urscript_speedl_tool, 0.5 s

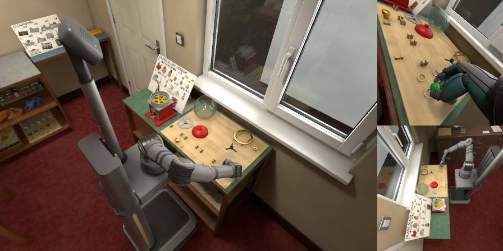R 200 1062 639, -19 98 5, 29 1 96, 17, tips 12 22 104, 20 52 105, 5 51 105. Base. Camera 1920, 0 74 68, 100 0 0

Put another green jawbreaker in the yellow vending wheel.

speedl(in_tool([0.028, 0.078, -0.018, -0.01, 0.00, 0.02]), a=5)
rq_move(248)
set_thumb([0.000, 0.000, 0.000])
set_index([0.000, 0.000, 0.000])
set_middle([0.000, -0.002, -0.001])
set_base([0.000, 0.000, 0.000])
